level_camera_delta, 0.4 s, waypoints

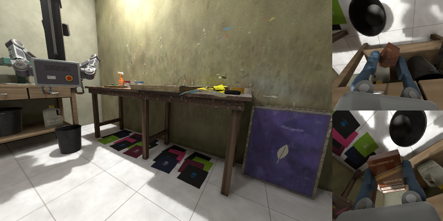R -961 110 1436, 0 100 0, -82 0 -57, 53. L -1184 110 1284, 0 100 0, -83 0 -56, 31. Base. Camera 770, 1 20 98, 100 -3 0

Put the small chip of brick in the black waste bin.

R500607500500500500497 L500607500500500500470
